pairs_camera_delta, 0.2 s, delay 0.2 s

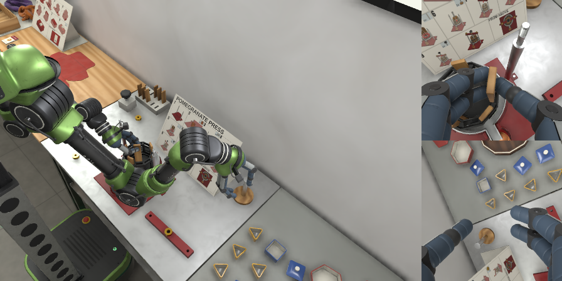R 88 139 970, 31 71 63, -87 47 -11, 42, tips 0 -30 145, 12 29 147, -12 29 146. L -303 26 1311, 59 36 72, 18 81 -56, 2, tips 0 10 145, 12 -9 147, -12 -9 146. Base. Camera 1291, 6 -66 -75

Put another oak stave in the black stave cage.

R: position x=+0 y=+0 z=+0 grip=+1 thumb thumb_x=+0 thumb_y=+0 thumb_z=+0 index index_x=+0 index_y=+0 index_z=+0 middle middle_x=+0 middle_y=+0 middle_z=+0 | L: position x=-1 y=+6 z=+5 rotation rx=-0.7 ry=+0.7 rz=-2.0 grip=-2 thumb thumb_x=+0 thumb_y=-14 thumb_z=-6 index index_x=+0 index_y=+13 index_z=-5 middle middle_x=+0 middle_y=+13 middle_z=-6 | base forward=+0 left=+0 turn_left=+0.0
